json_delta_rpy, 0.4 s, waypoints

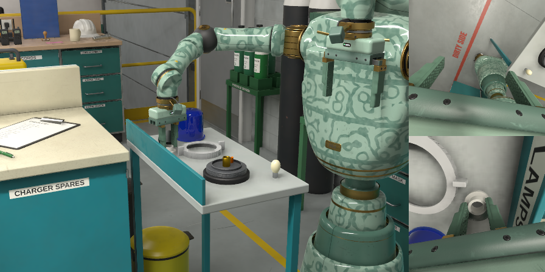R 520 -344 908, -1 1 -100, 100 1 -1, 31. L 499 310 1182, 0 0 -100, 0 -100 0, 110. Base. Camera 1392 985 1435, -58 -76 -30, -80 61 0

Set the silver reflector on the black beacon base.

{"right": {"position": {"x": -1.0, "y": 16.3, "z": 86.7}, "rotation": {"roll": 0.0, "pitch": 0.0, "yaw": 6.1}, "grip": 0.25}, "base": {"forward": 0.0, "left": 0.1, "turn_left": 0.0}}
